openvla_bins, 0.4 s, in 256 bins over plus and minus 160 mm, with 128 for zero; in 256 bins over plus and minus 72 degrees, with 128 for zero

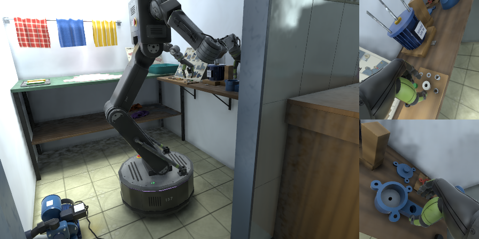R 361 -259 1285, 3 95 32, 86 -19 47, 58, tips 15 10 124, 21 83 125, 4 84 125, -12 84 122, -27 83 111. L 69 -336 1682, 3 94 33, -99 -3 16, 20, tips 15 -22 124, 16 -71 126, 6 -44 74, -10 -41 66, -21 -39 60. Base. Camera 1027, -3 -95 -32

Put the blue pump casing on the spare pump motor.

129 154 137 128 128 128 153 128 128 128 128 128 128 128 128 128 128 128 128 128 128 128 128 128 128 128 128 128 53 128 128 128 128 128 128 128 128 128 128 128 128 128 128 128 128 128 128
